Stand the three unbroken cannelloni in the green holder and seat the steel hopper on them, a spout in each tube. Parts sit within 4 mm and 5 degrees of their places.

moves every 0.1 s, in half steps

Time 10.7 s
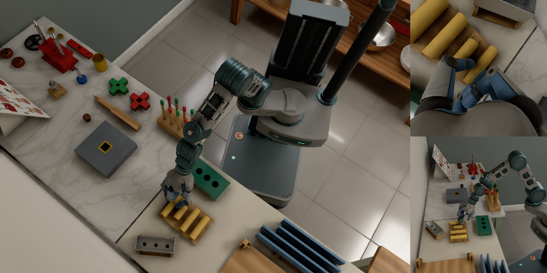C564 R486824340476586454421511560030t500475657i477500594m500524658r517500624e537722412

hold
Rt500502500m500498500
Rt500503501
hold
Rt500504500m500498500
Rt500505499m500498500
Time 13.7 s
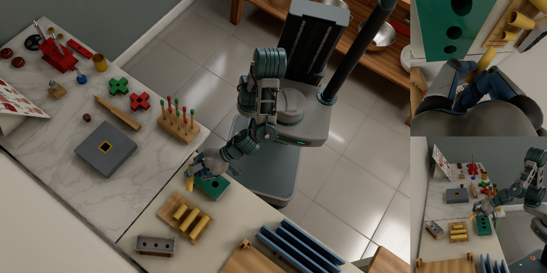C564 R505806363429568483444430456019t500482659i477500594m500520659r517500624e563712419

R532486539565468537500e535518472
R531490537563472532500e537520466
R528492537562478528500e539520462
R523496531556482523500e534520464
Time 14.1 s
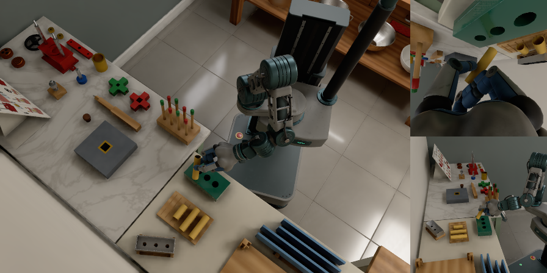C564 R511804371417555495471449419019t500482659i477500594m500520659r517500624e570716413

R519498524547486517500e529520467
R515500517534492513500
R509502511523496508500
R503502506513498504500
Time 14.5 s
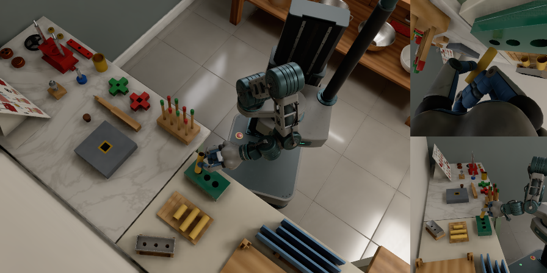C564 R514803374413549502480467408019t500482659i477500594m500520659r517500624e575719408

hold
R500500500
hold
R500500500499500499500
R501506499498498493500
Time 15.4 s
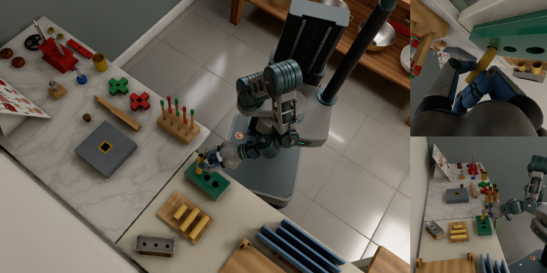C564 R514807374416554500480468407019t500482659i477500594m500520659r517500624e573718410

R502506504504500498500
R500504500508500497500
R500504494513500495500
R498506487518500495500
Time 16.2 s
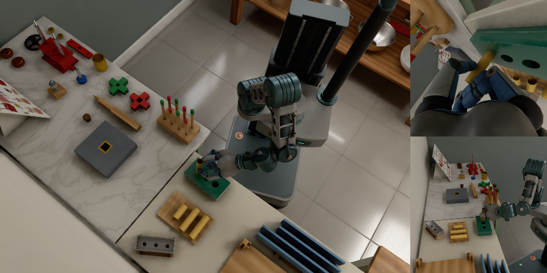C564 R513810371419557515478495402019t500482659i477500594m500520659r517500624e573721400

R498520490517500497500
R498514496
hold
hold
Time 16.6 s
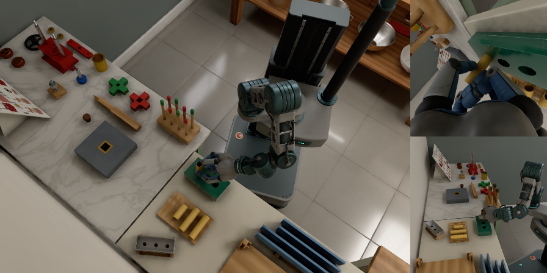C564 R513812370420557518478501402019t500482659i477500594m500520659r517500624e573723395

Rt500497500m500503500
Rm500502500
Rm500502500
Rt500497500m500502500
Rt500497500
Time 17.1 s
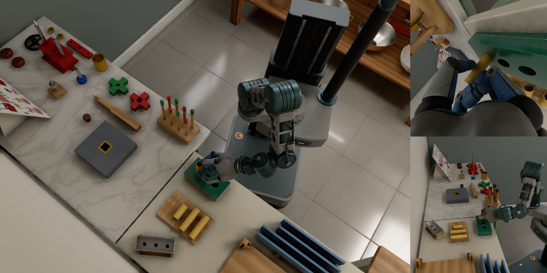C564 R513812370420557518479500402025t500479659i477500594m500523659r517500624e573723395

Rm500502500
Rt500497500m500502500
Rt500498499
Rt500499499
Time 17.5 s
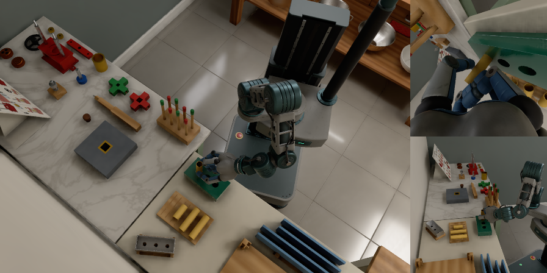C564 R513812370420557518479500402031t500475658i477500594m500525659r517500624e573723395

hold
hold
R511492497
R522484494
R532476492
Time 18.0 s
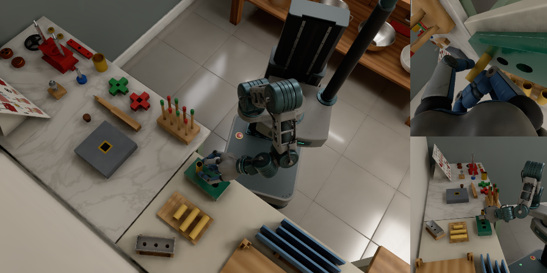C564 R515811369420557518479500402031t500475658i477500594m500525659r517500624e574722395

R537474491
R533474482489506500500
R526480472474512498500
R516486466463518495500
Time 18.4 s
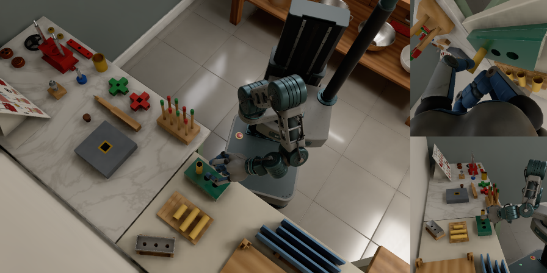C564 R522806366420558516476495403031t500475658i477500594m500525659r517500624e576720397

R509492459453522494500
R503496453445526494500
R497500451439530492500
R493502446436536486500e479506522
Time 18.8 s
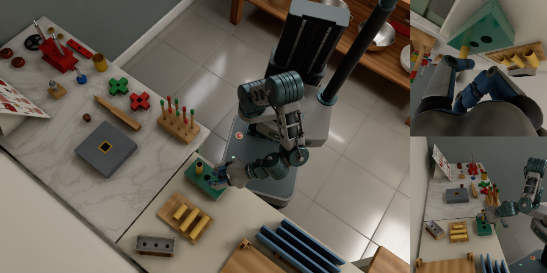C564 R523805356426567506456459420031t500475658i477500594m500525659r517500624e573719400

R489506442433538483500
R484510441433542481500
R484514438436542478500
R483516440437544476500
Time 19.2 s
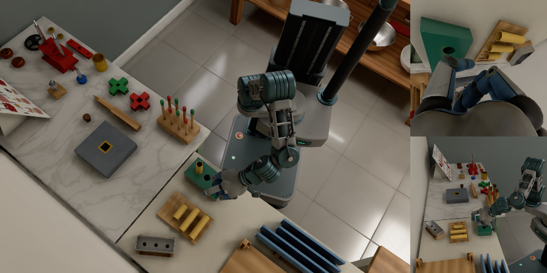C564 R521807343436577493430438464031t500475658i477500594m500525659r517500624e568720403

R481516441437546473500
R480518443441548469500
R479518447444548466500
R480518451447546466500
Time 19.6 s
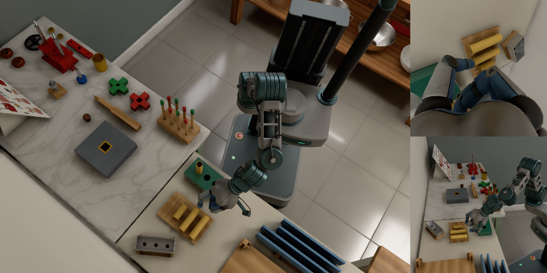C564 R517811330448583479415451517031t500475658i477500594m500525659r517500624e563723403

R482518455452544466500
R485516461461538468500
R486514468468532473500
R491512478477524478500
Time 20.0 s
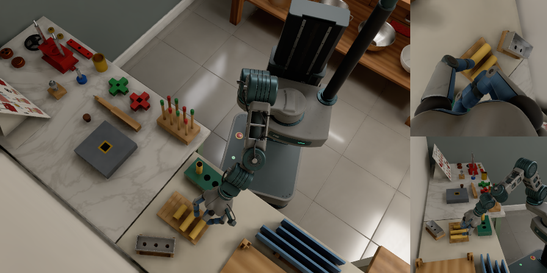C564 R514814321459585468418480553031t500475658i477500594m500525659r517500624e557725403

R495508487485516486500
R498504493493508493500
hold
R500500500
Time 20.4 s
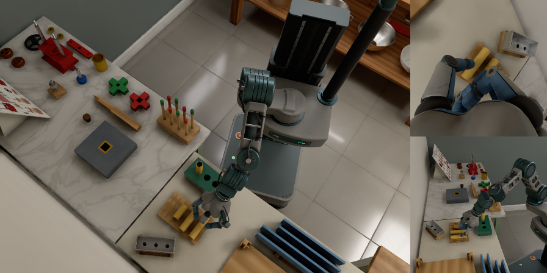C564 R514815319462586465421490560031t500475658i477500594m500525659r517500624e555726402

hold
R500502500
R500514500
R500526500
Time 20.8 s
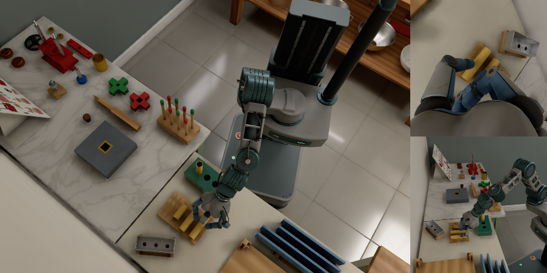C564 R514816319462586465421490560031t500475658i477500594m500525659r517500624e555726402

R500532500
R500530500
R499526501
R500520500
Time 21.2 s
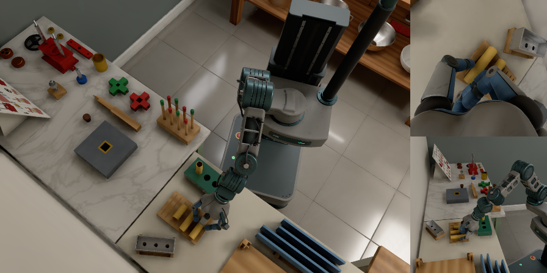C564 R514823319462586465421490560031t500475658i477500594m500525659r517500624e555728400

R500510500
hold
hold
Rt500503501m500496500
hold
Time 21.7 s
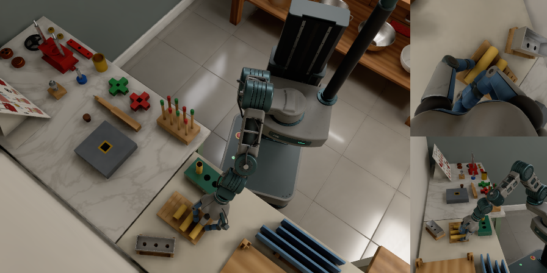C564 R514824319462586465421490560030t500476658i477500594m500525659r517500624e555729399

Rt500504500m500496499
Rt500505499m500495499
hold
Rm500496499
Rt500504499m500495498
Rt500505498m500494498
Rt500507497
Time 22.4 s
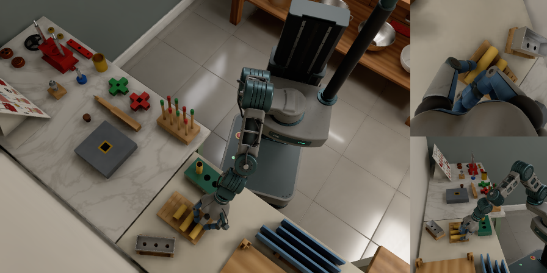C564 R514824319462586465421490560020t500481658i477500594m500520659r517500624e555729399

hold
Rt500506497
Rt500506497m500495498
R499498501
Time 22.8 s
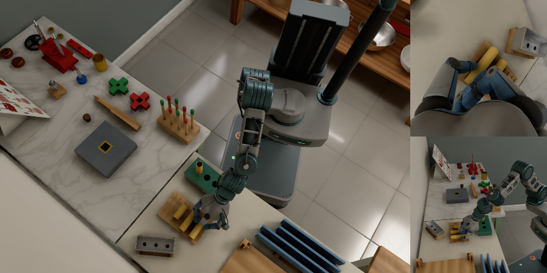C564 R514824319462586465421490560020t500482657i477500594m500521659r517500624e555729399

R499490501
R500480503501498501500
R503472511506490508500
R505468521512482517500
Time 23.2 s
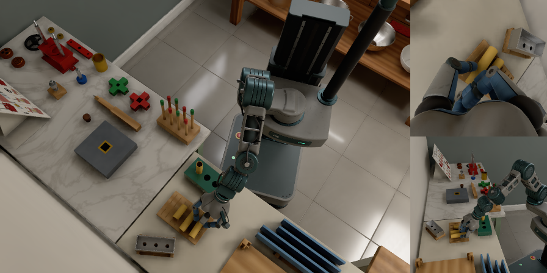C564 R514820320461586466419487558017t500485656i477500594m500521659r517500624e555727401

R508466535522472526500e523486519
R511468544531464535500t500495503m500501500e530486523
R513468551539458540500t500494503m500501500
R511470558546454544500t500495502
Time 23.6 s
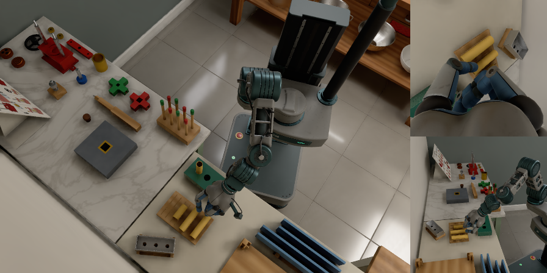C564 R515813329450582472415458530014t500484657i477500594m500517658r517500624e561723406

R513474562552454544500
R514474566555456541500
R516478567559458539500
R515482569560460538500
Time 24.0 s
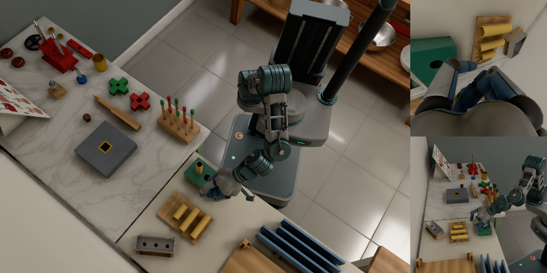C564 R518807344434573482430431481016t500482657i477500594m500517658r517500624e568720408

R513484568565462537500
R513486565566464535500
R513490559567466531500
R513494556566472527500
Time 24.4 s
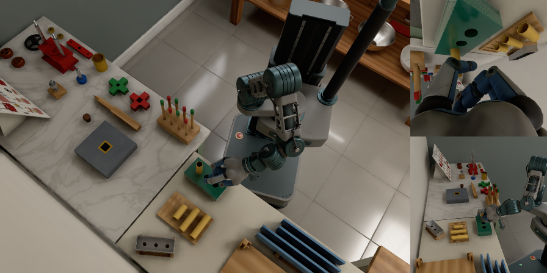C564 R520804358420560493459438433016t500482657i477500594m500517658r517500624e574719407

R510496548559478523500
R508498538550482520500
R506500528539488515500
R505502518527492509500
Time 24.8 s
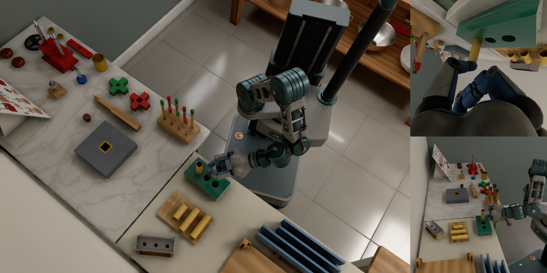C564 R521803366413550500477460411016t500482657i477500594m500517658r517500624e579720403

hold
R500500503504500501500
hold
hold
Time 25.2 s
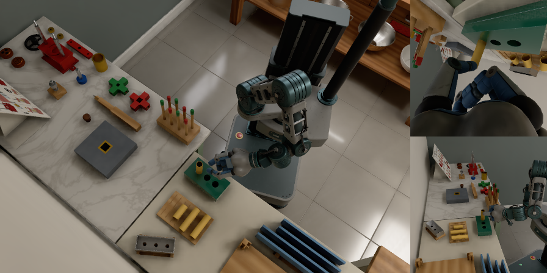C564 R522803368412548502480467408016t500482657i477500594m500517658r517500624e580721401

Rt500497500m500502500
hold
Rt500497500m500502500
Rt500496500m500502500
